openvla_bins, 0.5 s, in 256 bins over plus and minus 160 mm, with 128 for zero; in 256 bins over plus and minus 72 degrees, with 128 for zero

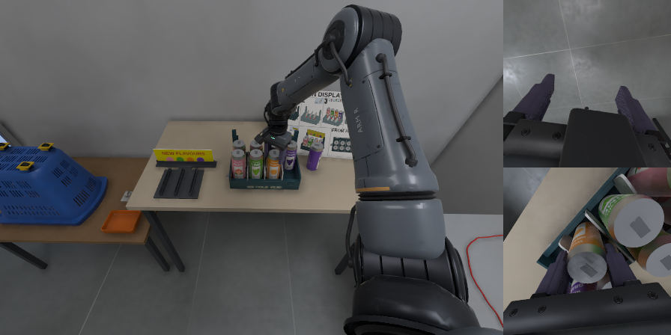R 89 -41 858, 0 71 71, -80 -42 42, 52. L -451 608 490, 0 71 71, 34 -66 67, 94. Base. Head -70 45. Camera 1522, 0 -71 -71

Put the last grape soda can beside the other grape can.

128 128 128 128 128 128 183 128 128 128 128 128 128 255 128 128 128 128 128
